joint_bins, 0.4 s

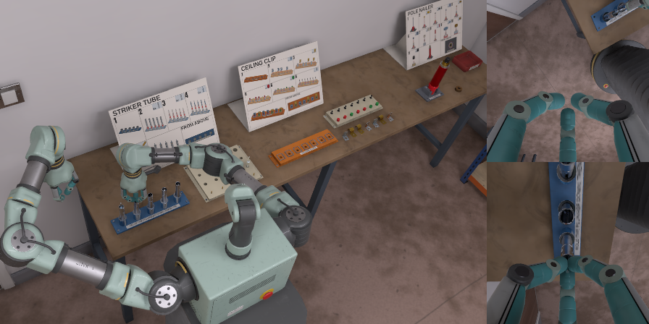R joints 80 -4 -79 69 118 -120 -38, 518 92 140, -1 0 -100, -87 50 1, 1, tips 0 -9 146, 7 4 147, -7 4 147. L joints 131 51 -111 92 -108 125 -94, 472 332 388, 0 0 -100, 0 -100 0, 9, tips 0 13 147, 11 -6 146, -11 -6 147. Torso joints 363. Base. Camera -476 455 1687, 48 -40 -78, -52 -85 11

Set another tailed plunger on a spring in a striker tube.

128 128 128 128 128 128 128 11 128 122 130 134 132 131 121 132 131 128 128 128 128 128 128 128 18 128 128 128 128 128 128 128 128 128 128 128 128 128
